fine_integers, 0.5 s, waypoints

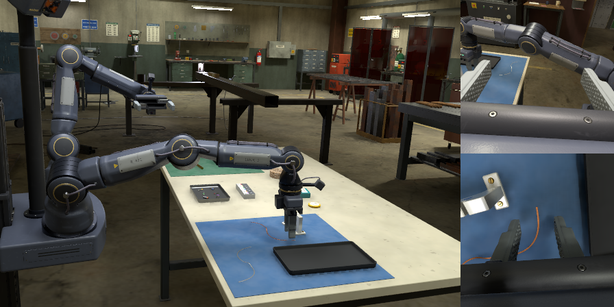R 676 -413 895, 5 -2 -100, -27 -96 0, 40. L 377 70 1203, -3 -100 -7, -100 2 1, 110. Camera 17 -1517 1442, 37 90 -24, 93 -37 4
67627,-41270,89465,31023,-4278,866,4002,37724,6977,120299,12464,-12645,11500,11000

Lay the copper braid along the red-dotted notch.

67630,-41420,86993,31125,-3951,447,1403,37723,6945,120303,12462,-12651,11507,11000
